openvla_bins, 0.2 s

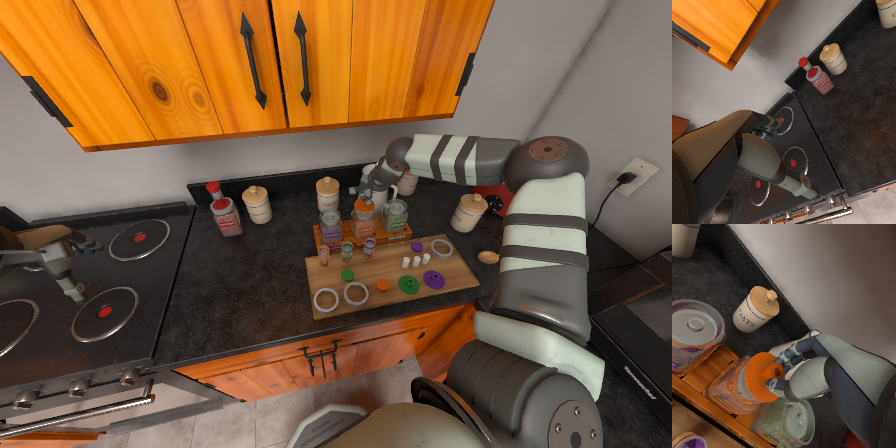R 95 -75 738, -1 68 73, -17 -72 67, 16, tips 13 26 105, 20 55 105, 5 53 105, -8 36 47. L -389 73 366, 0 68 73, 43 66 -62, 81, tips 13 10 103, 18 -89 104, 3 -89 105, -11 -90 102. Base. Camera 668, 0 -68 -73

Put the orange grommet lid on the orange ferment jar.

129 134 134 128 128 128 2 127 126 129 129 129 128 128 129 129 128 128 128 128 128 128 128 128 128 255 128 128 128 128 128 128 128 128 128 128 128 128 128 128 128
